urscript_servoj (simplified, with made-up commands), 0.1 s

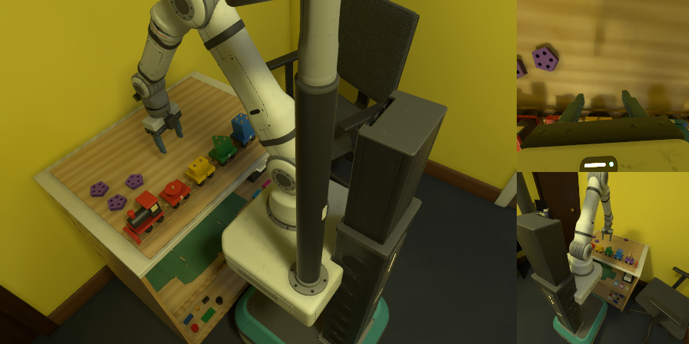R joints -5 25 117 -1 38 -2, 518 38 869, 0 -1 -100, 13 -99 1, 70. Torso joints 444. Base. Camera -268 459 1620, 47 -48 -74, -77 -63 -9
servoj([-0.0858, 0.4355, 2.0438, -0.0100, 0.6667, -0.0337])
rq_move(93)
set_torso([0.444])
set_base([0.000, 0.000, 0.0000])

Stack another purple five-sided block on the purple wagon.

servoj([-0.1802, 0.5121, 1.9642, 0.0062, 0.6680, 0.0729])
set_base([0.000, 0.000, -0.0002])
